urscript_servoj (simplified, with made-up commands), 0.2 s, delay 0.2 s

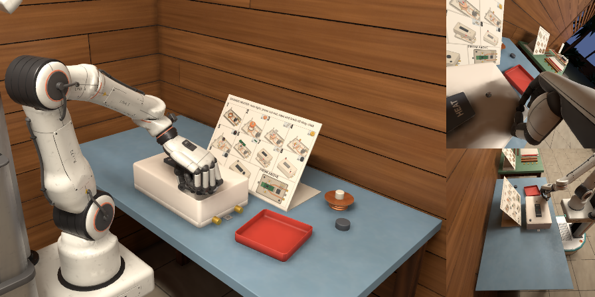R joints -20 -19 140 -67 76 87, 415 -28 98, 2 -6 -100, 42 -91 6, 9, tips 24 42 155, 25 83 157, 9 61 105, -14 57 94, -30 56 84. Torso joints 441. Base. Camera -384 -929 787, 64 65 -41, 72 -70 2
servoj([-0.3471, -0.3374, 2.4502, -1.1772, 1.3217, 1.5149])
rq_move(238)
set_thumb([0.024, 0.042, 0.155])
set_index([0.025, 0.083, 0.157])
set_middle([0.009, 0.061, 0.105])
set_ring([-0.014, 0.057, 0.094])
set_little([-0.030, 0.056, 0.084])
set_torso([0.441])
set_base([0.000, 0.000, 0.0000])

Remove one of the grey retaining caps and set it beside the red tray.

servoj([-0.3496, -0.3375, 2.4537, -1.1773, 1.3207, 1.5196])
rq_move(255)
set_thumb([0.028, 0.073, 0.140])
set_index([0.031, 0.056, 0.140])
set_middle([0.009, 0.061, 0.100])
set_ring([-0.014, 0.057, 0.090])
set_little([-0.029, 0.056, 0.080])
set_base([0.000, 0.000, 0.0001])
